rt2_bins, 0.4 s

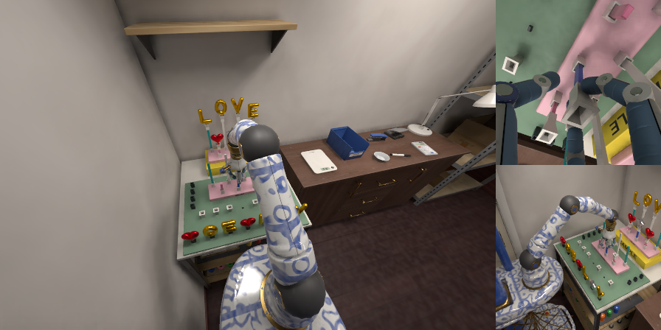R 584 43 149, -2 1 -100, 100 2 -2, 25, tips 0 -31 147, 15 3 142, -14 3 141. Base. Head -14 45. Camera 18 131 814, 69 -17 -71, -24 -97 0

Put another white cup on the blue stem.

0 128 128 125 128 128 128 209 128 127 129 140 129 132 117 129 132 128 128 128 128 128
